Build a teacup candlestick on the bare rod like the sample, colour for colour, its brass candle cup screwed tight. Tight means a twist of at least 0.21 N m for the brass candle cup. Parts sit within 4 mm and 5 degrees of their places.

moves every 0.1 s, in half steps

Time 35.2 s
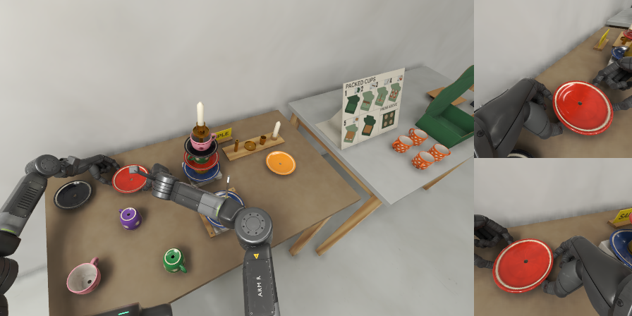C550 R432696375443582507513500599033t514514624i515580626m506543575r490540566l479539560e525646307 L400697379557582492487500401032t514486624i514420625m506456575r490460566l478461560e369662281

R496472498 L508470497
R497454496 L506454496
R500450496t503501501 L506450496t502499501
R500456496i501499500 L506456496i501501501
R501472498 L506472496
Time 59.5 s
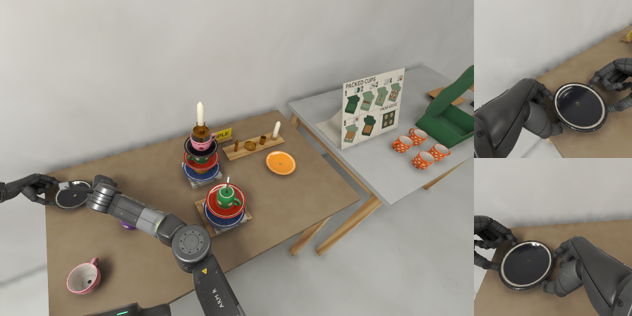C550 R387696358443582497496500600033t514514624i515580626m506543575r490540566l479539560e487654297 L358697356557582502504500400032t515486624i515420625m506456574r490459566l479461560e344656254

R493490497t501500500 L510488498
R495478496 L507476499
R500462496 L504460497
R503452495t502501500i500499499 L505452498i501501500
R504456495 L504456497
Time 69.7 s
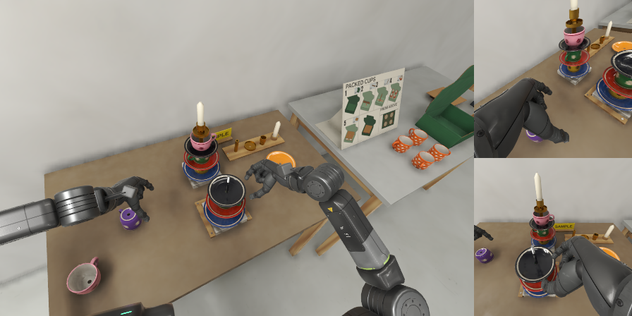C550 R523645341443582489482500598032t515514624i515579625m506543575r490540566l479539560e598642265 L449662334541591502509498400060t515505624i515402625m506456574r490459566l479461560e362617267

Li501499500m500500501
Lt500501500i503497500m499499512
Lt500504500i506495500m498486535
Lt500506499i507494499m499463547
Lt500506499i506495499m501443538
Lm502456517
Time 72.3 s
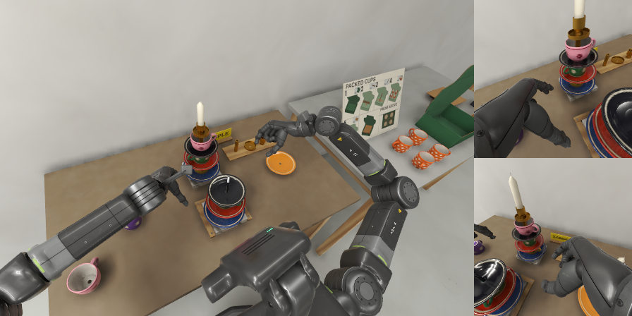C550 R537645383451582469447501585032t515514624i515579625m506543575r490540566l479539560e633642340 L470662348537591517546498411096t515512623i524394624m507394626r490459566l479461560e415617254

B509450536
B508457531
B506465524
B504473519
B503482513
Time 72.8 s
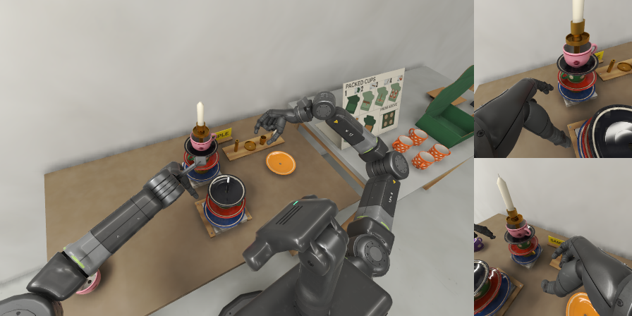C550 R537645395455582464438501578032t515514624i515579625m506543575r490540566l479539560e638641363 L475662353535591521555498417096t515512623i524394624m507394626r490459566l479461560e430617253

B502491507
hold
hold
hold
hold
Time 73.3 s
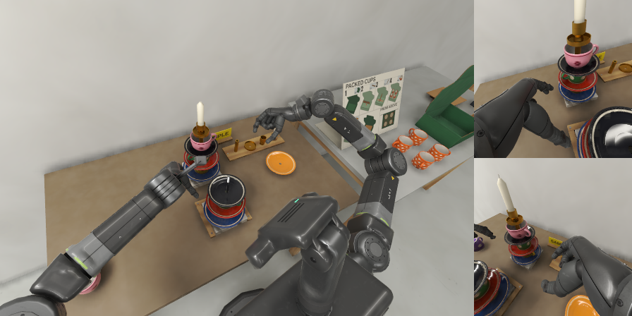C550 R536645396456582463437500577032t515514624i515579625m506543575r490540566l479539560e638641366 L475662353535591522556498417096t515512623i524394624m507394626r490459566l479461560e432617253

R503498499 L501498498t500497501i500501500
R497496496 L491500487499500502500t500492501i500505501m500505500
R494494493500502500500 L477504474498498504500i500505501
R494492490500504500500 L459506456495498506500i500506501
R494492488500504500500 L444510440494496508500m500504500
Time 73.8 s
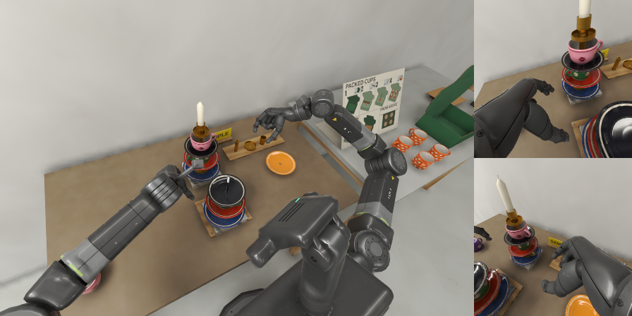C550 R536644395455582464438501578032t515514624i515579625m506543575r490540566l479539560e638641366 L471663349532592521557498418090t515504624i524400625m507399625r490459566l479461560e430618249

R493492488500506500500 L436512430493496510500t500495501i500503501r500500499e482516430
R491492487500508500500 L430516423492496512500t500501500i500501500r500501500e487516425
R488490483502508501500 L430514423490496511500t500501500m500501500e489518424
R488488483502510501500 L428516422490494511500
R486486482500510500500 L428516422490494511500
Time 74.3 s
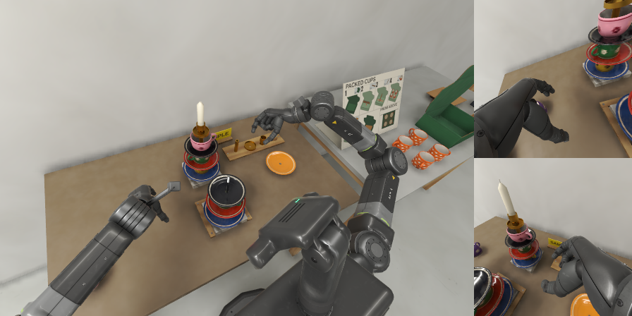C550 R534643392452582467443500582032t515514624i515579625m506543575r490540566l479539560e638640366 L454667331523596516560498420086t515504624i524403626m507402625r490460566l479461560e426623230

R484486482500512500500 L427516421491496514500
R485486480501512498500 L428514422491496514500
R487486481501512498500 L428514422490496513500e505536429
R487486481500510500500 L428516422490494511500e509536429
R486488482500510500500 L429516425490494511500e511538430
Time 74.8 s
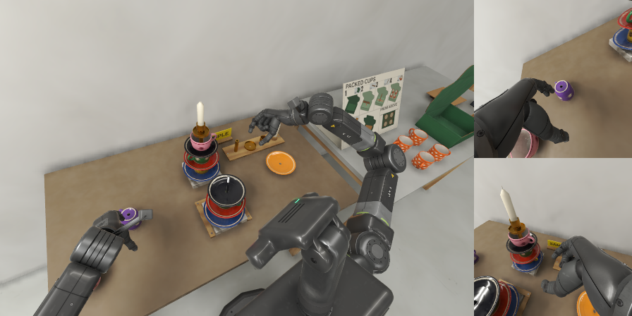C550 R530640388450582472451500587032t515514624i515579625m506543575r490540566l479539560e635638367 L435672311513599509564499423087t515504624i524402626m507402625r490460566l479461560e427633211

R490490484500508500500 L429516425492496512500e515542436
R491490487500508500500 L429514425491496514500
R493492488500506500500 L433514426490496513500
R494492490500506500500 L440512434490496511500
R496494494 L455510450494496508500
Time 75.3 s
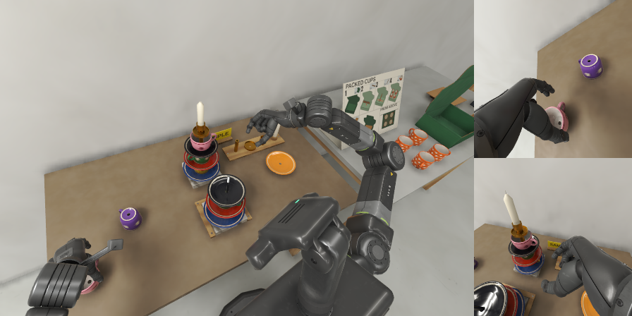C550 R527638385448582475457500590032t515514624i515579625m506543575r490540566l479539560e633636368 L417676293503600502567499425087t515504624i524402626m507402625r490460566l479461560e431644196

R498496495500504500500 L468506465
L484502482498498504500
hold
hold
hold
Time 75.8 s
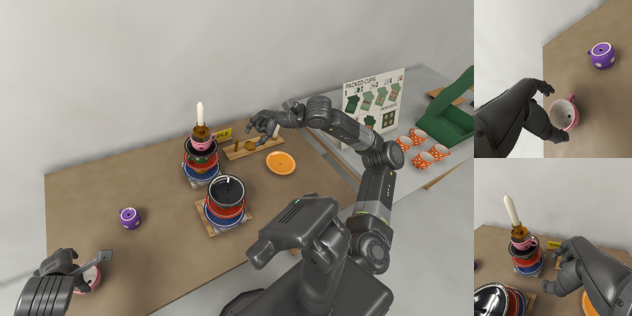C550 R527637385448582476459500591032t515514624i515579625m506543575r490540566l479539560e633635368 L412677288500600500568500427087t515504624i524402626m507402625r490460566l479461560e432647193

hold
hold
R504498500 L504498502
hold
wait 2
L500506496
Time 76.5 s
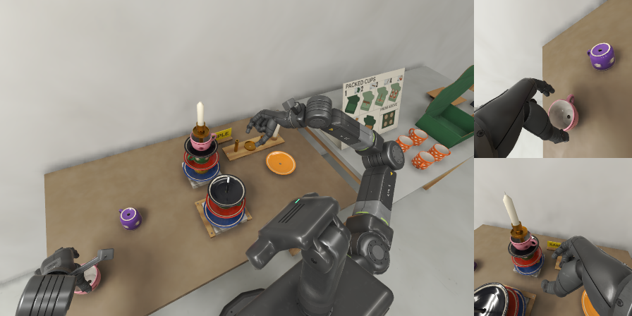C550 R527637385448582476459500591032t515514624i515579625m506543575r490540566l479539560e633635368 L413678289500600500568500427087t515504624i524402626m507402625r490460566l479461560e432647193

L498518495
L498532495
L498538495
L499534497
L501526498
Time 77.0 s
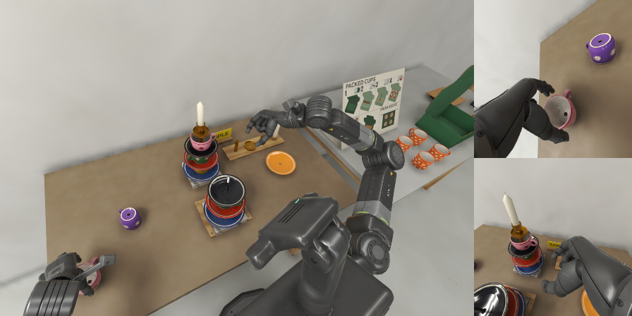C550 R527637385448582476459500591032t515514624i515579625m506543575r490540566l479539560e633635368 L412685288500600500568500427087t515504624i524402626m507402625r490460566l479461560e433649191

L503514499
hold
hold
Lt500497500i500502500m500502500
Lt500491500i500507500m500508500
Lt500488500i500511500m500512500
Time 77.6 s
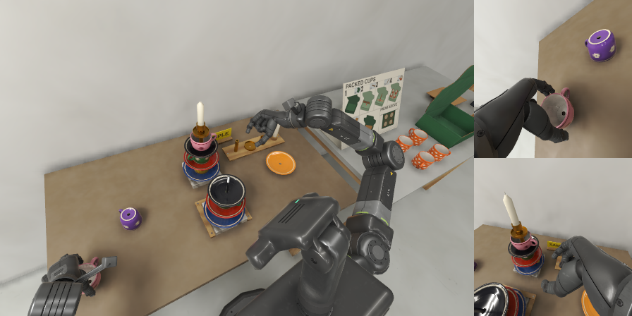C550 R527637385448582476459500591032t515514624i515579625m506543575r490540566l479539560e633635368 L412687288500600500568500427081t515501624i524405626m507404625r490460566l479461560e433649191

Lt500488500i500511500m500512500
Lt500495500i500509500m500506500
Li500499500m500501500
Lt500490500i500501500m500503499r500499498l500500498
Lt500483500i499504500m500506499r500500497
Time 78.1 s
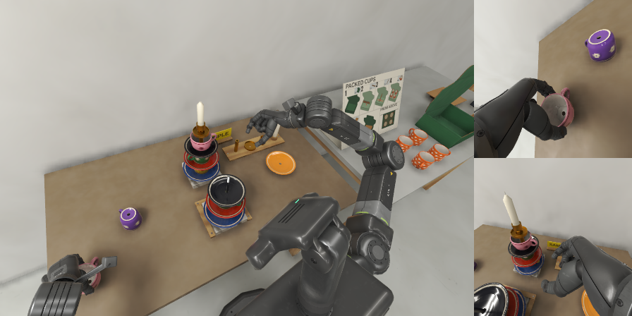C550 R527637385448582476459500591032t515514624i515579625m506543575r490540566l479539560e633635368 L412687288500600500568500427067t515494624i524412626m507412625r490460565l479461559e433649191

Lt500483499i499507500m500507499r500500497l501500497
Lt501483499i499509500m500509499r500500497
Lt501484499r500500497l501499497
Lr500500497
Lr500500497l500500498
Lr500500497l500500498
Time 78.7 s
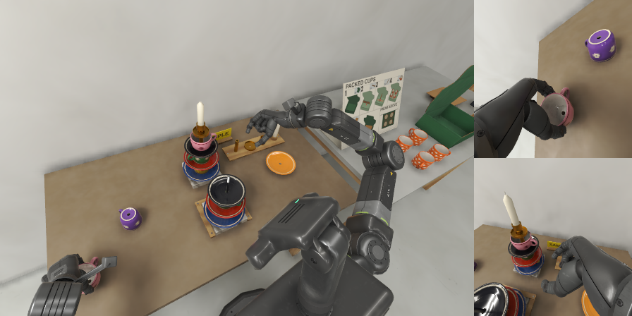C550 R527637385448582476459500591032t515514624i515579625m506543575r490540566l479539560e633635368 L412687288500600500568500427065t515492625i524412626m507412625r491460560l479460554e433649191

L501488498
L501472498
L511454505500502500500r499499498l500499498
L528440515500504500500
L549428528500506500500
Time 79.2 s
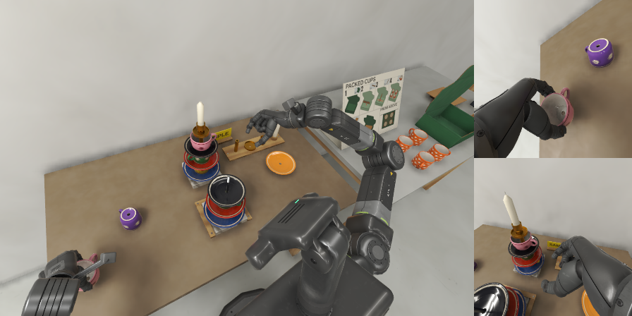C550 R527637385448582476459500591032t515514624i515579625m506543575r490540566l479539560e633635368 L414680289500600500567500426065t515492625i524412626m507412625r490460557l479459552e432647193

L564422537500508500500r500498499l500499499
L573418543500510500500
L574418544500510500500
L578416546500512500500e489430561
L576418545500512500500e492434565
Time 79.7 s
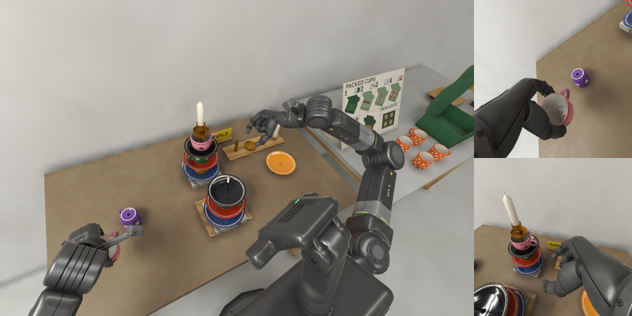C550 R527637385448582476459500591032t515514624i515579625m506543575r490540566l479539560e633635368 L431660299500600500561500420065t515492625i524412626m507412625r490458556l478458551e428634205

L576418545500510500500e494440570
L576418545500510500500e498442574
L576420545500510500500e507436570
L579422544501510498500
L582426546501510498500e515444580
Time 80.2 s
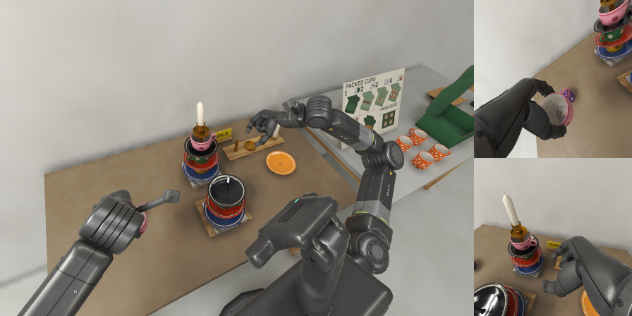C550 R527638385448582476459500591032t515514624i515579625m506543575r490540566l479539560e633635368 L450641311500600500553500415065t515492625i524412626m507412625r490458556l478458551e429618223

L583432548500512500500
L586440552500512500500
L590446553500510500500
L594450553502510501500
L596456554502510501500e548448576
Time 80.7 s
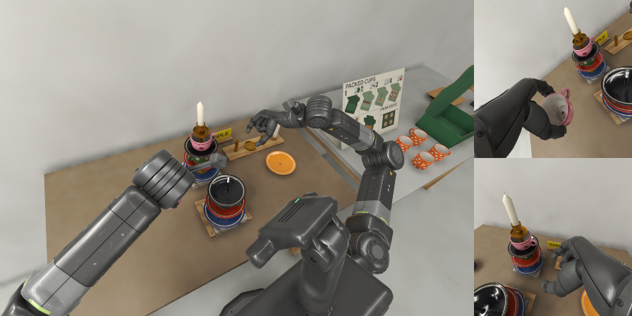C550 R527638385448582476459500591032t515514624i515579625m506543575r490540566l479539560e633635368 L472626324500600500545500411065t515492625i524412626m507412625r490458556l478458551e437605244

L596462554501512498500e554452574
L595466556501510498500e558458574
L597468557501510498500e563464574
L597470557502512501500e568468572
L589484551502512501500e561478564
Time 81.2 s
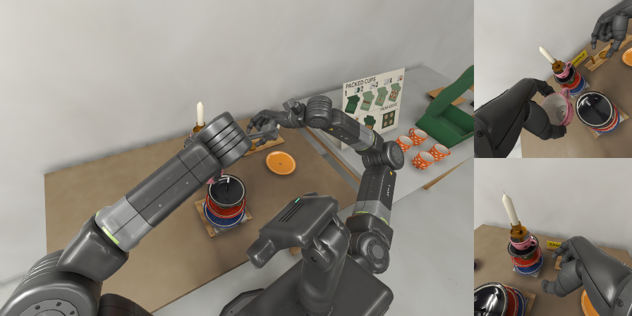C550 R527638385448582476459500591032t515514624i515579625m506543575r490540566l479539560e633635368 L496618339500600500537500407065t515492625i524412626m507412625r490458556l478458551e452594262

L575508542502512501500e545492554
L551530528501508498500e521504539
L523540513501506498500
L504532500
hold
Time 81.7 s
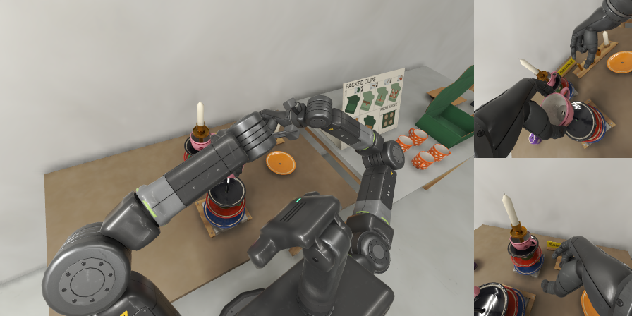C550 R527638385448582476459500591032t515514624i515579625m506543575r490540566l479539560e633635368 L508625346500600500530500405065t515492625i524412626m507412625r490458556l478458551e457594270

hold
hold
L499498497
hold
L497502496
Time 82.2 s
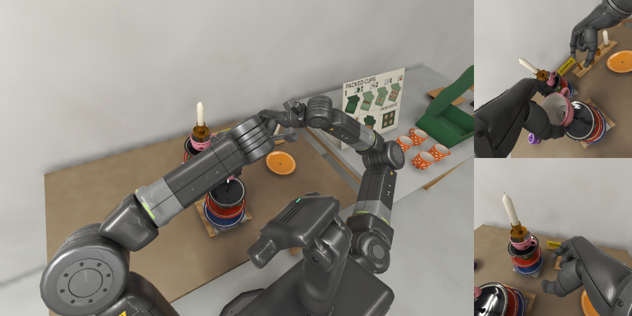C550 R527638385448582476459500591032t515514624i515579625m506543575r490540566l479539560e633635368 L508625346500600500530500405065t515492625i524412626m507412625r490458556l478458551e457594270

L500506496
L500512496
L500514496
L500514496
L500512496
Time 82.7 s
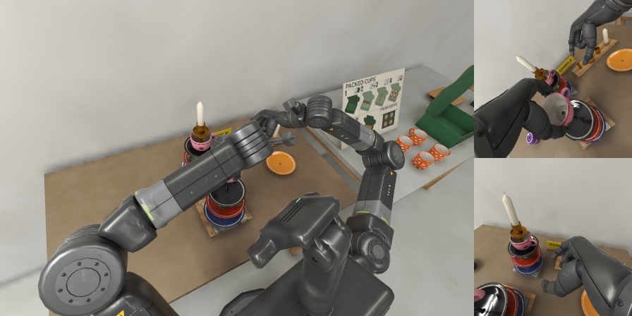C550 R527638385448582476459500591032t515514624i515579625m506543575r490540566l479539560e633635368 L508628345500600500530500405065t515492625i524412626m507412625r490458556l478458551e456595270

L499508497
L499502497
hold
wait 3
L498496495
hold
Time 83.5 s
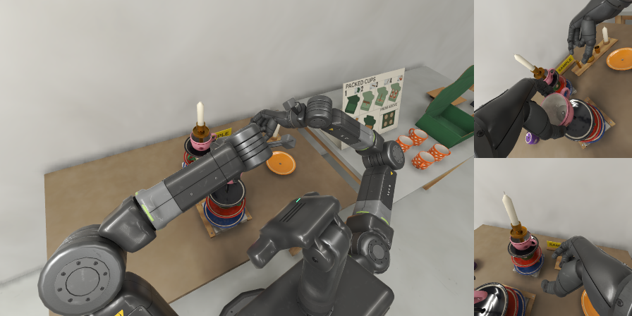C550 R527638385448582476459500591032t515514624i515579625m506543575r490540566l479539560e633635368 L508630345500600500530500405065t515492625i524412626m507412625r490458556l478458551e455596271

hold
L497498496
hold
hold
L499510497
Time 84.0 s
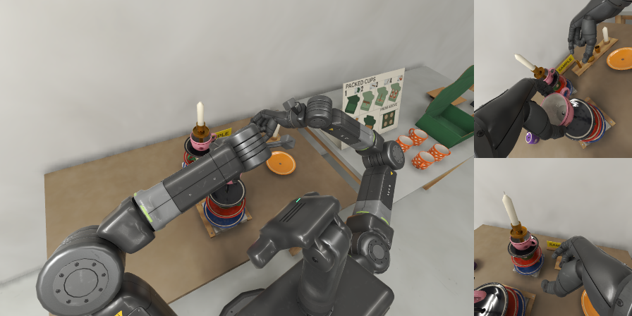C550 R527638385448582476459500591032t515514624i515579625m506543575r490540566l479539560e633635368 L507630345500600500530500405065t515492625i524412626m507412625r490458556l478458551e455596270

L501526498
L501548498
L501560498e488516506
L500562496
L500554496
